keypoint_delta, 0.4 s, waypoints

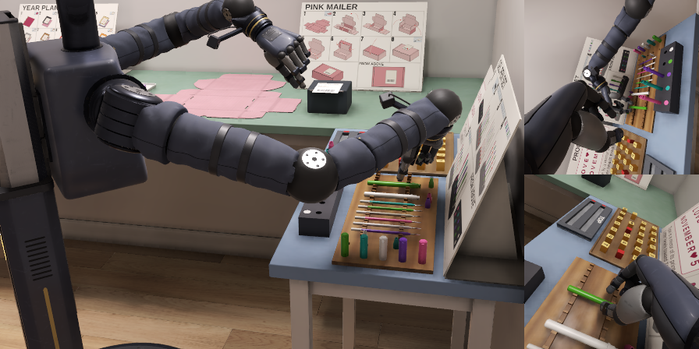R 276 564 1295, -30 95 8, 26 0 96, 6, tips 15 32 125, 16 62 126, 6 44 74, -10 40 66, -22 39 60. L 61 388 1411, 48 87 -1, -41 23 88, 9, tips 15 -30 124, 15 -63 125, 6 -44 74, -10 -40 66, -21 -39 60. Base. Camera 615, -2 39 92, 100 5 0

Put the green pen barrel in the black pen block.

R498523499504501502501501494t500500500i500500500m500500500r500500500l500500500 L500500500t500500500i500499500m500500500r500500499l501500499 B500500500
